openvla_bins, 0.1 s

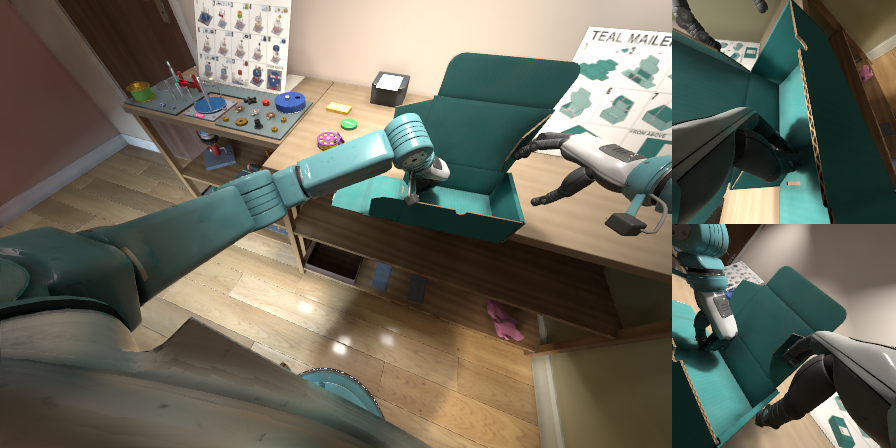R 374 -91 429, -10 16 98, -19 -97 13, 80, tips 15 -1 125, 22 93 125, 4 94 126. L 208 -88 572, -8 30 95, -96 22 -15, 0, tips 13 -36 124, 19 -48 124, 5 -48 123. Base. Camera 1231, 0 -59 -81

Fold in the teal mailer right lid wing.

130 129 128 128 128 128 214 128 128 128 128 128 128 128 128 128 128 128 128 128 128 128 1 128 128 128 128 128 128 128 128 128 128 128 128
